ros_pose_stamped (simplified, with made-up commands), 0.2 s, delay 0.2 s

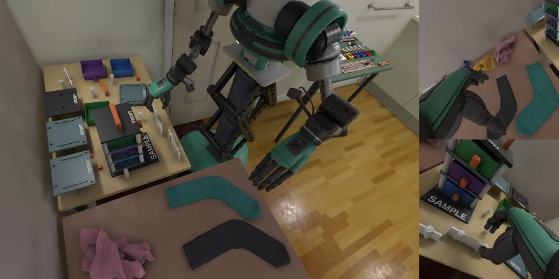R 441 -64 910, 5 -1 -100, 97 -24 5, 36, tips 15 21 124, 24 73 125, 6 72 125, -10 40 67, -21 39 60. L 381 431 1108, 0 0 -100, -100 0 0, 96, tips 15 12 123, 21 -106 124, 4 -106 126, -13 -107 122, -28 -104 102. Base. Camera 752 502 1599, -47 -38 -80, -78 60 18
right_pose: {position: {x: 0.4407, y: -0.0643, z: 0.9103}, orientation: {x: 0.787, y: 0.617, z: 0.016, w: 0.021}}
right_gripper: {position: 0.0362}
right_thumb: {thumb_x: 0.0151, thumb_y: 0.0211, thumb_z: 0.1240}
right_index: {index_x: 0.0236, index_y: 0.0725, index_z: 0.1251}
right_middle: {middle_x: 0.0060, middle_y: 0.0720, middle_z: 0.1254}
right_ring: {ring_x: -0.0099, ring_y: 0.0400, ring_z: 0.0665}
right_little: {little_x: -0.0208, little_y: 0.0392, little_z: 0.0597}
left_pose: {position: {x: 0.3808, y: 0.4312, z: 1.1081}, orientation: {x: -0.707, y: 0.707, z: 0.000, w: 0.001}}
left_gripper: {position: 0.0960}
left_thumb: {thumb_x: 0.0150, thumb_y: 0.0121, thumb_z: 0.1230}
left_index: {index_x: 0.0211, index_y: -0.1057, index_z: 0.1242}
left_middle: {middle_x: 0.0036, middle_y: -0.1064, middle_z: 0.1259}
left_ring: {ring_x: -0.0125, ring_y: -0.1069, ring_z: 0.1215}
left_little: {little_x: -0.0281, little_y: -0.1044, little_z: 0.1022}
base: {forward: 0.0000, left: 0.0000, turn_left: 0.000}

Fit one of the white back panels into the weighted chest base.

right_pose: {position: {x: 0.4442, y: -0.0559, z: 0.8840}, orientation: {x: 0.781, y: 0.624, z: 0.019, w: 0.020}}
right_gripper: {position: 0.0361}
right_thumb: {thumb_x: 0.0152, thumb_y: 0.0205, thumb_z: 0.1243}
right_index: {index_x: 0.0232, index_y: 0.0723, index_z: 0.1252}
right_middle: {middle_x: 0.0060, middle_y: 0.0722, middle_z: 0.1254}
right_ring: {ring_x: -0.0098, ring_y: 0.0402, ring_z: 0.0660}
right_little: {little_x: -0.0213, little_y: 0.0392, little_z: 0.0597}
left_pose: {position: {x: 0.3805, y: 0.4307, z: 1.1085}, orientation: {x: -0.707, y: 0.707, z: 0.000, w: 0.001}}
left_thumb: {thumb_x: 0.0150, thumb_y: 0.0120, thumb_z: 0.1231}
left_middle: {middle_x: 0.0037, middle_y: -0.1060, middle_z: 0.1258}
base: {forward: 0.0000, left: 0.0001, turn_left: 0.000}
